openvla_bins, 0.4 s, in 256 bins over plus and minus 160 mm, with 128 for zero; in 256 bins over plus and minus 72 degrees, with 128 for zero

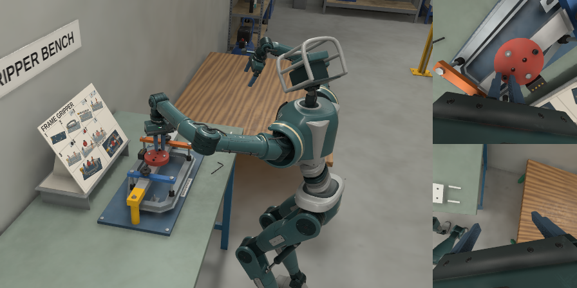R 168 -351 2219, -36 65 67, -12 -75 65, 110. L -234 14 1745, -5 86 50, -92 15 -35, 16. Base. Camera 1086, 5 -86 -51

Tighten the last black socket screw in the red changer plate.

128 128 128 128 128 128 255 128 128 128 128 128 128 0 128 128 128
